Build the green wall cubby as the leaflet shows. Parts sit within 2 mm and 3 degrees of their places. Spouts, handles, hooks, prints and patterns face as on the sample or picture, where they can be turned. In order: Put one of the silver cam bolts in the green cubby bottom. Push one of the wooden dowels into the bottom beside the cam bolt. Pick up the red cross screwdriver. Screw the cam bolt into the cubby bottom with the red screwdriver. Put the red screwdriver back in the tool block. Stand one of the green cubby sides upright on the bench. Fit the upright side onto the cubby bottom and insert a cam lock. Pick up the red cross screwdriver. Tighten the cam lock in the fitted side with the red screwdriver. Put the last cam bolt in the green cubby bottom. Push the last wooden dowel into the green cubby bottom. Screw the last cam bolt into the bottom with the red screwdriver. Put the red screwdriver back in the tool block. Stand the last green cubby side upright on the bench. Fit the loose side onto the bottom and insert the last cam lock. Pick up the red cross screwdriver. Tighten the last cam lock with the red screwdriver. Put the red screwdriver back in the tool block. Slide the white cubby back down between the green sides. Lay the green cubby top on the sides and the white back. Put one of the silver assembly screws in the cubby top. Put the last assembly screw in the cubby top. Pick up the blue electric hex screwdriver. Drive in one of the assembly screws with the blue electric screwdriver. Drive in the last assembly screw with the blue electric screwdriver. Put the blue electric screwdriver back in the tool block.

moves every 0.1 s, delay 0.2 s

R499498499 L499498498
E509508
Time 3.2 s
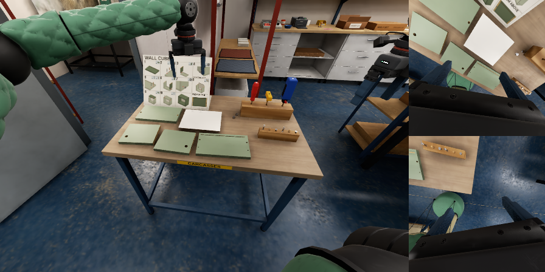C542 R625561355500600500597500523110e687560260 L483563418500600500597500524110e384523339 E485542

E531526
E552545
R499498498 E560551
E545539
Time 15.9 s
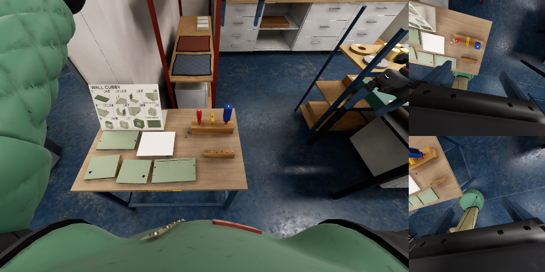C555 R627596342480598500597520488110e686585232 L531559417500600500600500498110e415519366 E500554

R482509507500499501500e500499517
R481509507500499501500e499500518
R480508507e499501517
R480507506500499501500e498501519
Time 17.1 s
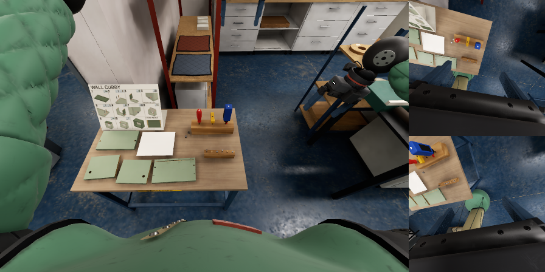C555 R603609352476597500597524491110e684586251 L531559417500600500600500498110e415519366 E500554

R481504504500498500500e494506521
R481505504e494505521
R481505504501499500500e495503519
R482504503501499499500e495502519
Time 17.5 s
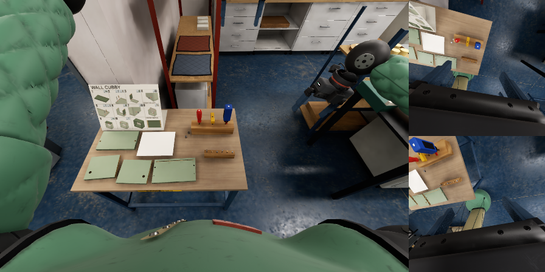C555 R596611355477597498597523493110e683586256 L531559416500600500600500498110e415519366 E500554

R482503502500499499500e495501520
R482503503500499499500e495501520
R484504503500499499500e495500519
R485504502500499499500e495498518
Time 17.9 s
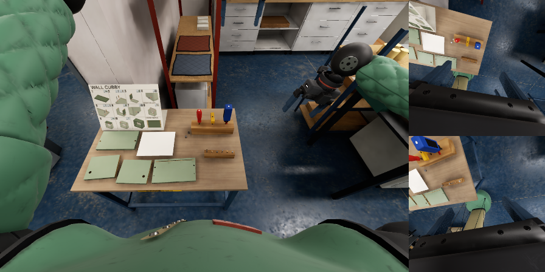C555 R588614357478598498597522495110e682584265 L531559416500600500600500498110e415519366 E500554

R486503501500499499500e496497517
R486503501501499499500e495497517
R486503501501499498500e495496518
R487503500500499498500e495494518
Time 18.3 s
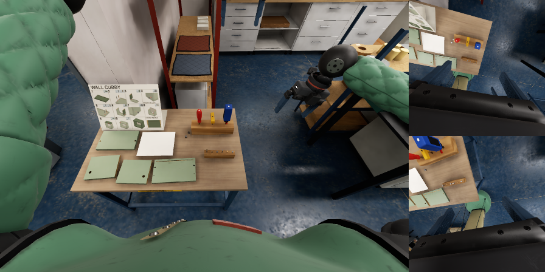C555 R582616358480598498598520496110e681581271 L531559416500600500600500498110e415519366 E500554

R488503500500499498500e495495517
R489503501e495496515
R490502501500499498500e496495515
R491502500e496494514
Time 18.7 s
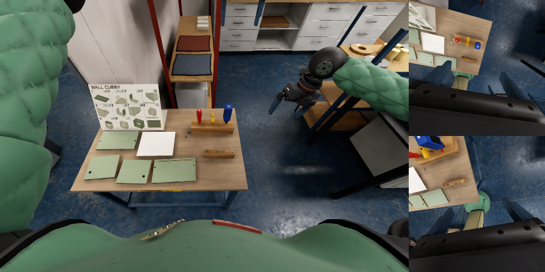C555 R578618359483598498598517498110e681578275 L531559416500600500600500498110e415519366 E500554

R491502499501500498500e496494513
R492502499501500498500e497493512
R493502499500499498500e496493513
R494502499500499498500e496491513
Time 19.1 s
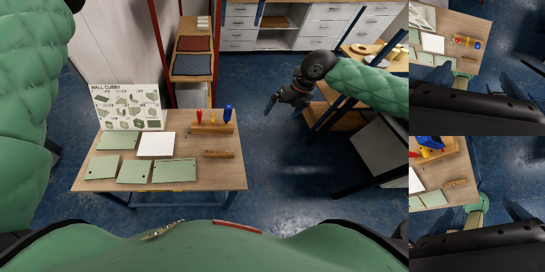C555 R575620359485599498599515498110e680575280 L531559416500600500600500498110e415519366 E500554

R495502499501500498500e497493510
R495502499501500498500e497493510
R495502499500500498500e497491511
R496501499500500498500e496492511
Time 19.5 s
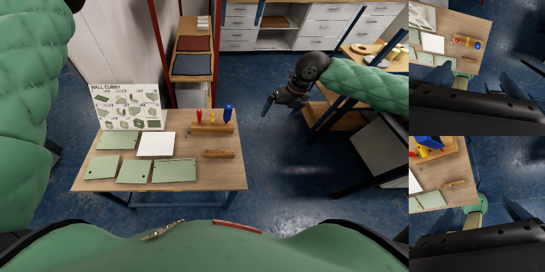C555 R573622360488599499599512499110e679570283 L531559416500600500600500498110e415519366 E500554

R497501499500500498500e496494510
R497501499500500498500e497494509
R498501499501500498500e496493509
R498501498501500498500e497492508
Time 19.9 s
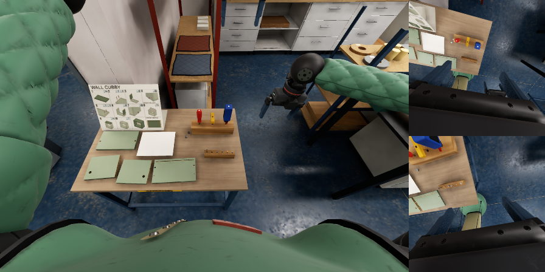C555 R571624360492600498600508499110e678565287 L531559416500600500600500498110e415519366 E500554

R499501498500500498500e497494508
R499500499500500498500e497494508
R499500499500500498500e497493508
R499500498501500498500e497493507
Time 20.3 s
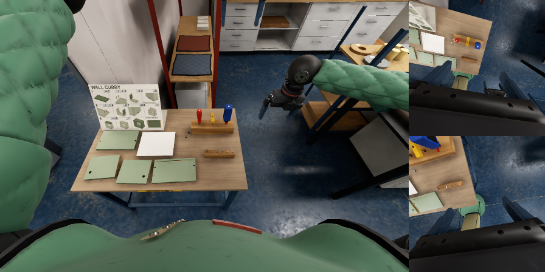C555 R571625360494600499600505499110e678561289 L532559416500600500600500498110e415519366 E500554

R500501498e498494505
R500500498500500499500e498496505
R500499499500501498500e497496507
R500500499e496497507
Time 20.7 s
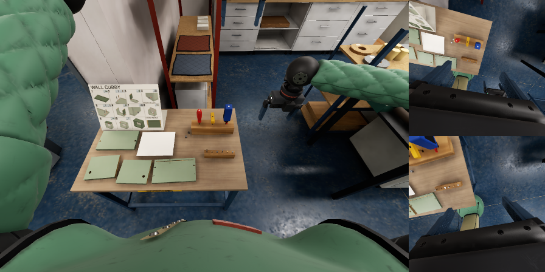C555 R572625360496600500600504499110e678558290 L532559416500600500600500498110e415518366 E500554

Re497495506
R500500498500500499500
hold
R499499499500500499500e497498506 L499497499
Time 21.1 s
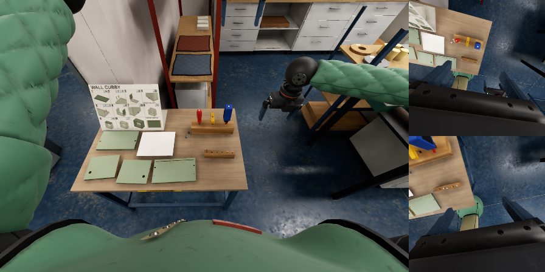C555 R572626360498600500600502498110e678555291 L532559416500600500600500498110e415518366 E500554

Re497497506
R500499499501500499500
hold
hold
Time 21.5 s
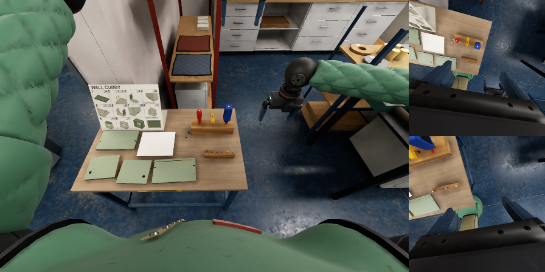C555 R573627359500600500600500498110e677554291 L532559416500600500600500498110e415519366 E500554

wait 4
R498498498
R498497497
hold
hold
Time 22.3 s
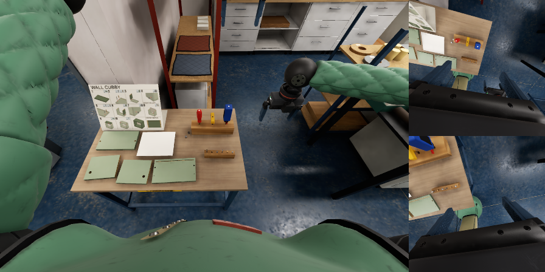C555 R573626359500600500600500498110e677554291 L532559416500600500600500498110e415519366 E500554

hold
L497505496500502500500
L495514492500506500491
L492528486500510500500
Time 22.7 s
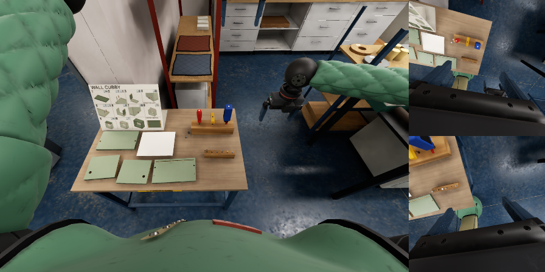C555 R572626359500600500600500498110e677554291 L531560416500600500600500497110e415519366 E500554

L489540482500514500483
L487549479500517500500e486531502
Re498498505 L486553477500519500491e485530501
L486557475500520500500e486535501
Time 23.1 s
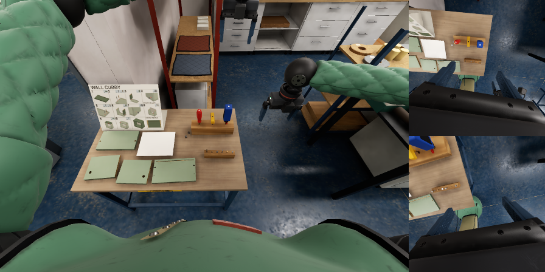C555 R572626359500600500600500498110e677554291 L528574410500600500598500481093e410526366 E500554

L486556474500521499492e486534500
L487554476500520500500
L486556476500520500492
L487556475499520500500
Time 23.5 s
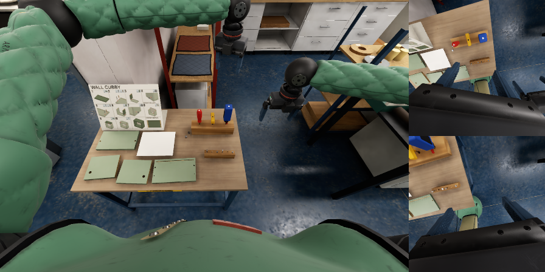C555 R573626359500600500600500498110e678553291 L523598400500600500588500452076e401538366 E500554

L486556476500520500491e491534497
L486555476500519500500e490530496
L486554476500519499492e493529496
L486555476500520500500e492531495
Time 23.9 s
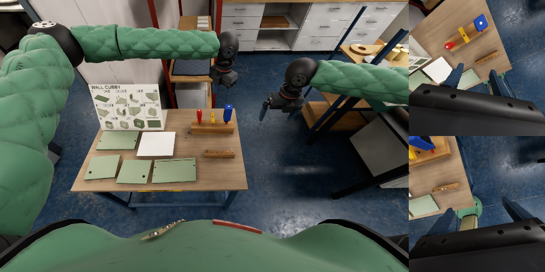C555 R573626359500600500600500498110e678553291 L516627389500600500567500426059e393555364 E500554

L486557475500520500492e495531495
L487556476500520500500e496529495
L487555477500520500491e495530494
L486555476500519500500e497529494
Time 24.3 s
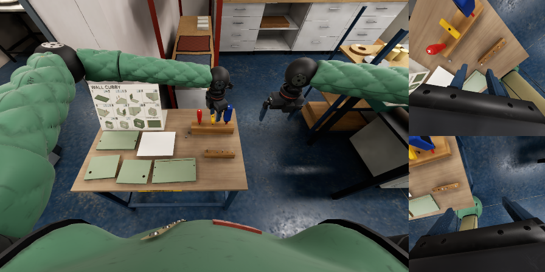C555 R573626359500600500600500498110e678553291 L511652379500600500541500409043e389567361 E500554

L486554476500519500493e498527494
L487553477500519500500e499527494
L488549478500518499496e501525494
L490539482501514499500e502518496
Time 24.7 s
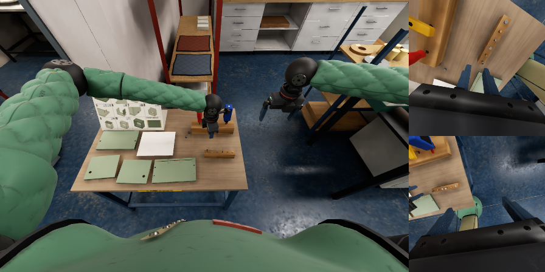C555 R573626359500600500600500498110e678553291 L505676370500600500513500401027e387578358 E500554

L492530486501511500500e503516497
L495517492500506500500e504510499
L497508496500503500500e503505500
L499501499e503504500
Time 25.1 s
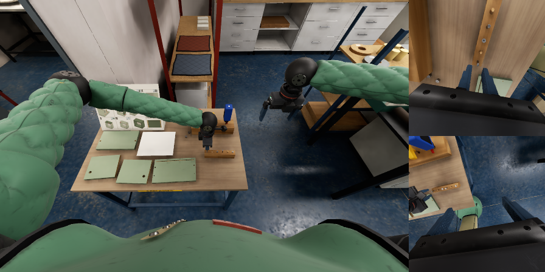C555 R573626359500600500600500498110e678553292 L502690364500600500497500400023e386584357 E500554

Le503504500
L499498499
hold
hold
hold
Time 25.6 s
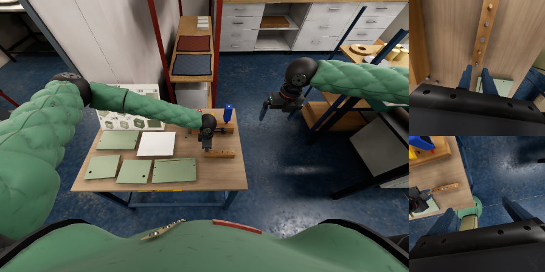C555 R573626359500600500600500498110e678553292 L502691364500600500496500400023e386584357 E500554

hold
hold
hold
L499498498
hold
hold
L499498499
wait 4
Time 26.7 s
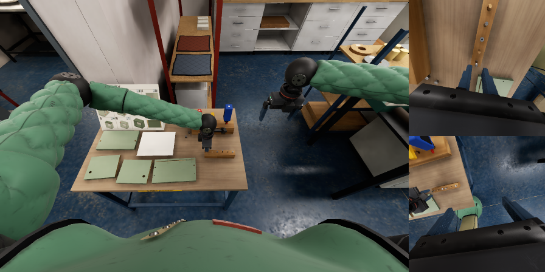C555 R573626359500600500600500498110e678553292 L502690364500600500496500400023e386584357 E500554

hold
L499501499
L499504499
L499509499
L500513500
L500515499
L500514499
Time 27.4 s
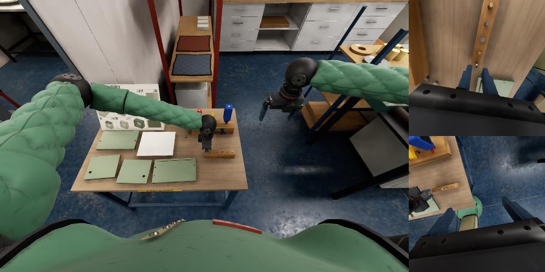C555 R573626359500600500600500498110e678553292 L502693364500600500496500400023e387587356 E500554

L499509500500499500500
L499505500
hold
hold
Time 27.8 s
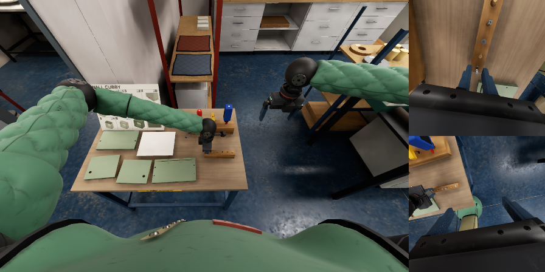C555 R573626359500600500600500498110e678553292 L502699364500600500496500400023e388590355 E500554

L499499498500500500477
hold
L499499499
hold
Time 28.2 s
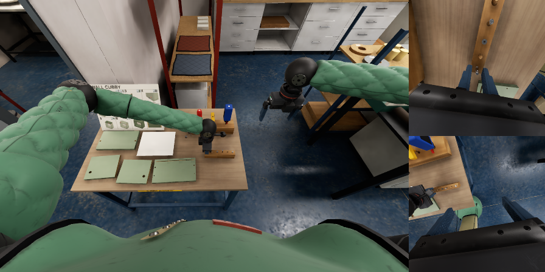C555 R573626359500600500600500498110e678553292 L502699364500600500496500400017e388590356 E500554

hold
hold
L499497499
L499495499
L500493499
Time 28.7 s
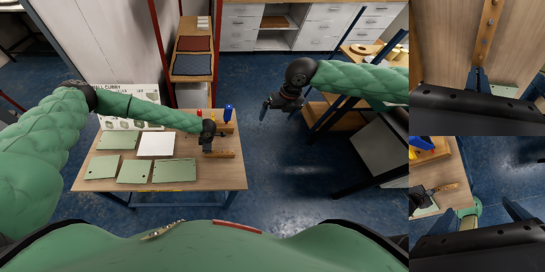C555 R573626359500600500600500498110e678553292 L502699364500600500496500400005e388590356 E500554

L498490498e503494503
L490486495
L478485490
L461493482
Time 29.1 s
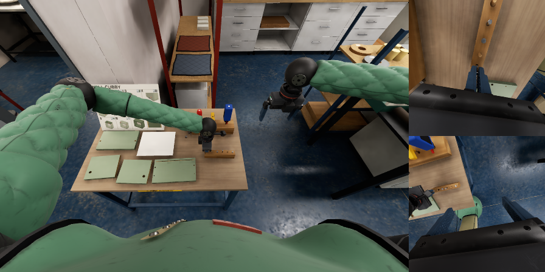C555 R573626359500600500600500498110e678553291 L500695364500600500496500400005e386587356 E500554

L447502476e458495480
L441507472e454494476
L442507473
L443507474
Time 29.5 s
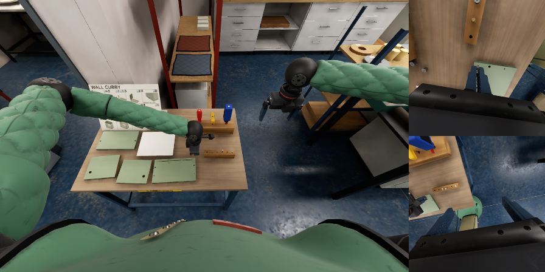C555 R573626359500600500600500498110e678553292 L480695355500600500496500400005e367583347 E500554

L443507473
L441507473e455492464
L443506473e459490464
L444506474e460489462
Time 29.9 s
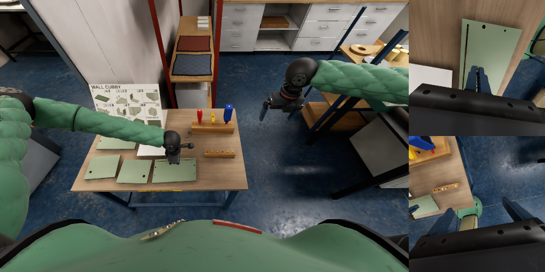C555 R573626360500600500600500498110e679553291 L455699344500600500496500400005e346581332 E500554

L448506475e464491462
L458505481e473493469
L468503485e481493477
L481501491
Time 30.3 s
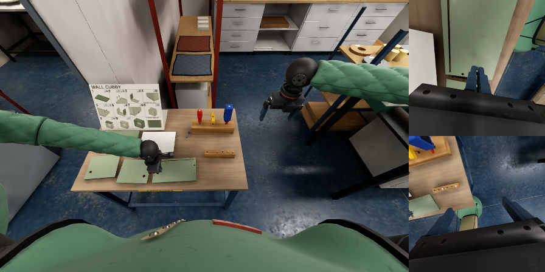C555 R574626360500600500600500498110e679553292 L434701335500600500496500400005e330577316 E500554

L491500496
L497500498
hold
hold
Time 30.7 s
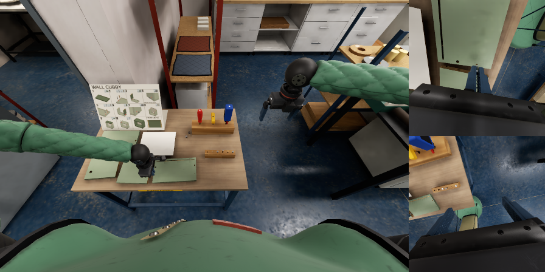C555 R574626360500600500600500498110e679553292 L428702333500600500496500400005e326576312 E500554

hold
hold
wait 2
L500501500
L499502500
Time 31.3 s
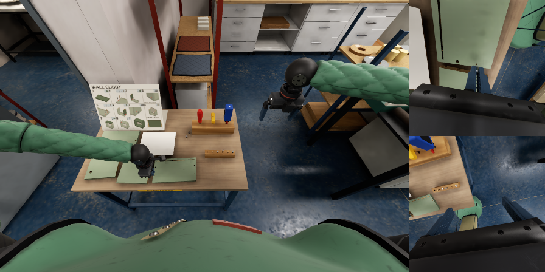C555 R574626360500600500600500498110e679553292 L428702333500600500496500400005e326576312 E500554

L499504499
L499506498500502499500
L500506499500507499500e502506501
L500504499500516500500e502509499
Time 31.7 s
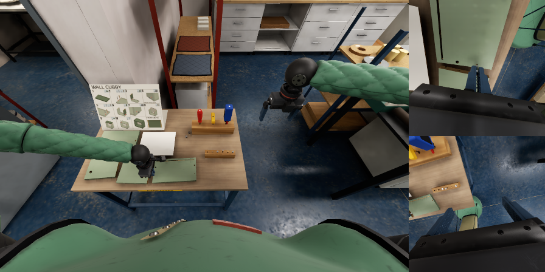C555 R574626360500600500600500498110e679553292 L428704333500600500496500400005e327577312 E500554

L500502499501532500500e504501506
L499501499501544500500
L499501499500543500500e505499507
L499501499500534501500e498511493
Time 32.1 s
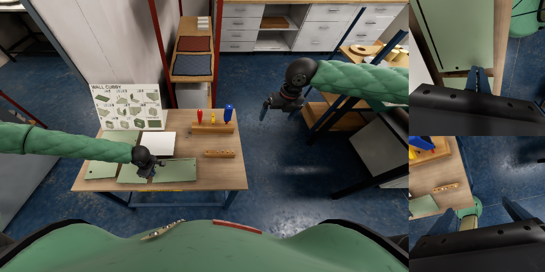C555 R574626360500600500600500498110e679553292 L428705333501600500462501407005e327578311 E500554

L499501498500521500500
L499501498500511500500
hold
hold
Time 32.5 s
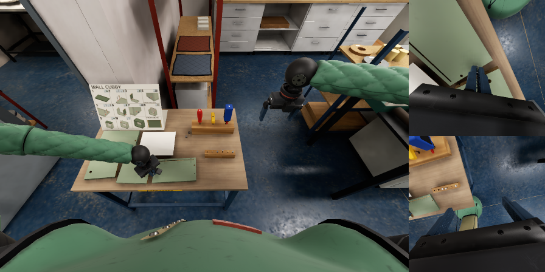C555 R574626360500600500600500498110e679553292 L428705333501600500427501431005e326579310 E500554

L499500499
L499499499500500500522
hold
L500499499
hold
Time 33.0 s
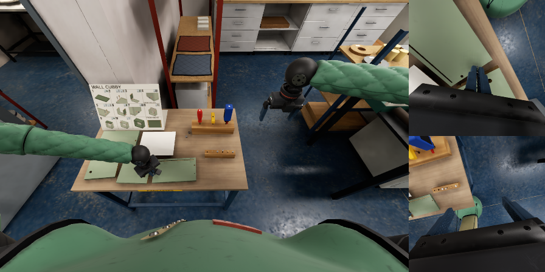C555 R574626360500600500600500498110e679553292 L428705333501600500426501433005e326578311 E500554

hold
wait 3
L500499500
hold
hold
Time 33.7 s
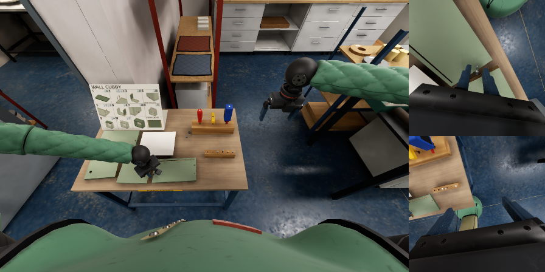C555 R574626360500600500600500498110e679553292 L428705333500600500426500433027e327578311 E500554

hold
L500497499
L500494499
L500489499
L501484499
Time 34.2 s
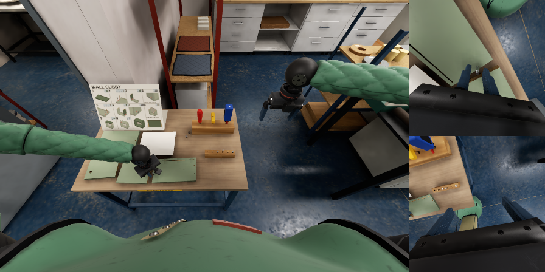C555 R574626360500600500600500498110e679553292 L428704333500600500426500433027e326578311 E500554

L506479501500499500500
L514478505500496500500
L532484512500491500500
L548492518500486500500
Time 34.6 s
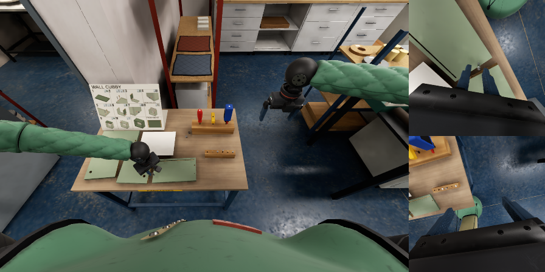C555 R574626360500600500600500498110e679553292 L430698334501600500427501432027e326576310 E500554

L557497522500484500500
L556498522500484500497
L556497521500485500500e546518541
L556496521500485500500e548517539
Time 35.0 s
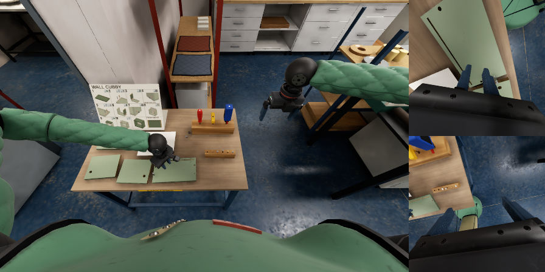C555 R574626360500600500600500498110e679553292 L451695342500600500442500418027e337581323 E500554

L557496521500484500500e549518535
L556497521500484500500e549519531
L556497522501484500500e550518528
L555497522501484499500e550517525
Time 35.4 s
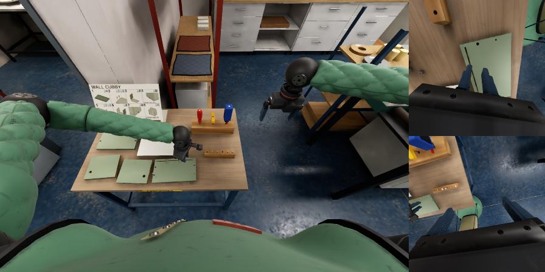C555 R573626360500600500600500498110e678553292 L478694352500600499465499406024e362591341 E500554

L552496520500485499500
L547497518500487500500
L538497515501489500500
L527497510501492499500
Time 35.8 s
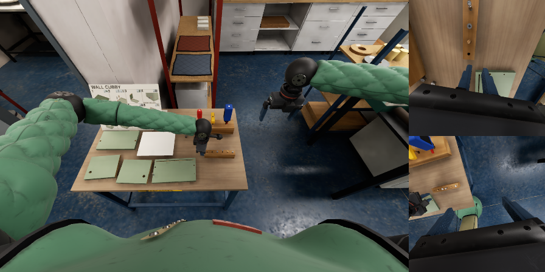C555 R573626360500600500600500498110e678553291 L501693361500600499487499401024e382598350 E500554

L515498505501495499500
L507498502
L502499500500499500500
hold
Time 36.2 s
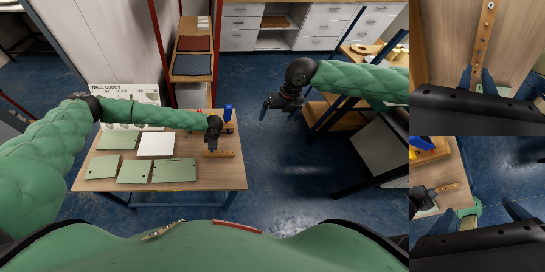C555 R573626359500600500600500498110e678553292 L509692364500600500496500400024e389600352 E500554

L499499499
hold
hold
hold
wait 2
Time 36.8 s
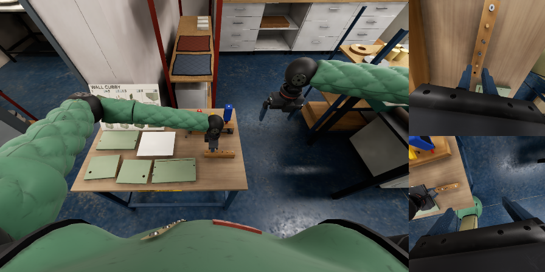C555 R573626359500600500600500498110e678553292 L510692364500600500496500400024e389600352 E500554

hold
L498498499
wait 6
L499501499
L499504499
L499509498
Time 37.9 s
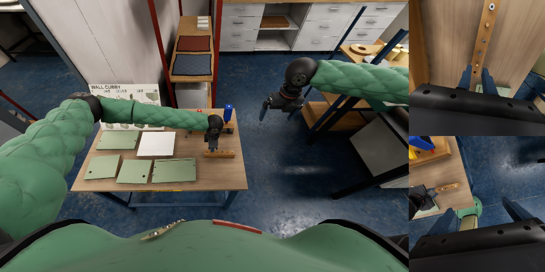C555 R573626359500600500600500498110e678553292 L509692364500600500496500400024e389600352 E500554

L499512499
L499514499
L499514499e508506500
L500510499
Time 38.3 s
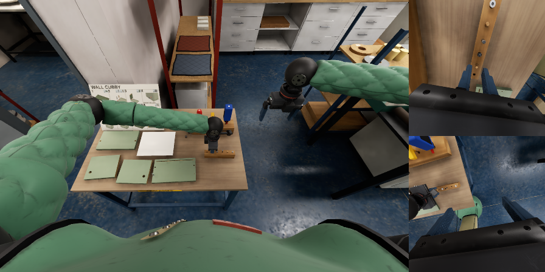C555 R573626360500600500600500498110e678553292 L509697364500600500496500400024e390603351 E500554

L500505499
hold
hold
L499498499500500500477
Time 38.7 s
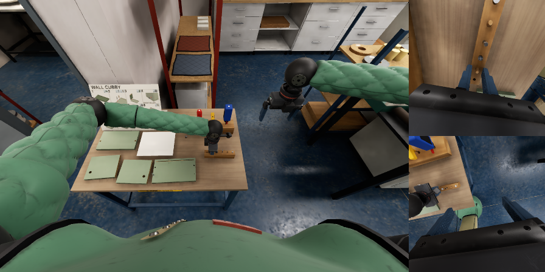C555 R573626359500600500600500498110e678553292 L509701364500600500496500400024e391604351 E500554

hold
hold
L499499499
hold
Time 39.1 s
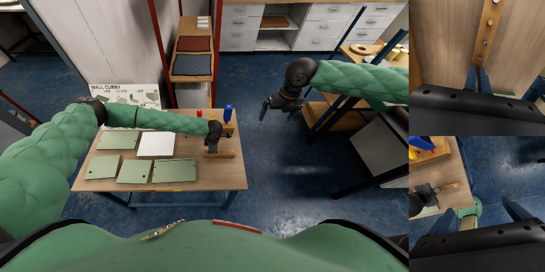C555 R573626359500600500600500498110e678553292 L509701364500600500496500400006e391604351 E500554

hold
L499497499
L499494499
L499489499
L497486499
L487484496
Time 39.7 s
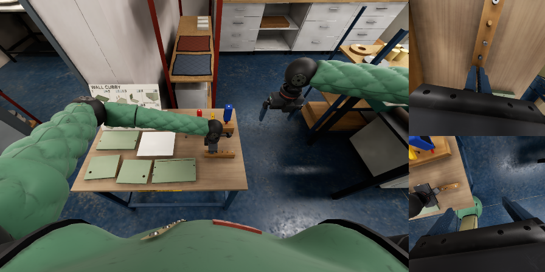C555 R573626359500600500600500498110e678553292 L509699364500600500496500400006e390603351 E500554

L473484493
L455492489e462489487
L442501485e453490480
L435507483e448491474
